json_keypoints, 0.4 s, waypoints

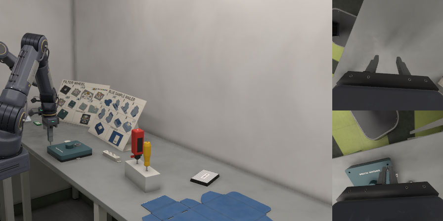R 389 -37 75, 0 0 -100, 39 92 0, 8. L 529 155 77, 0 0 -100, 96 27 0, 50. Base. Camera -678 -1422 651, 82 52 -24, 55 -84 4
{"right": {"points": [389.7, -36.9, 195.3, 383.9, -49.8, 75.3, 394.6, -24.3, 75.2]}, "left": {"points": [528.6, 155.0, 196.8, 562.5, 164.1, 76.8, 494.7, 145.1, 76.8]}, "base": [0.0, 0.0, 0.000]}

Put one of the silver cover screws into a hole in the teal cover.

{"right": {"points": [389.9, -37.0, 188.9, 384.7, -48.7, 68.9, 394.4, -25.6, 68.9]}, "left": {"points": [528.6, 154.6, 196.9, 562.5, 163.8, 76.9, 494.7, 144.9, 76.9]}, "base": [0.1, 0.6, 0.000]}
